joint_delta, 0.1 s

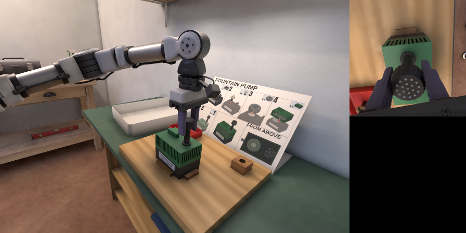R joints -12 104 83 77 78 100 16, 762 -270 1035, 0 0 -100, -99 -13 0, 39. Torso joints 618. Base. Camera 465 -595 1259, 56 73 -39, 81 -59 4

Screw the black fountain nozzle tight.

R504484480501524520800490 T499 B500500500
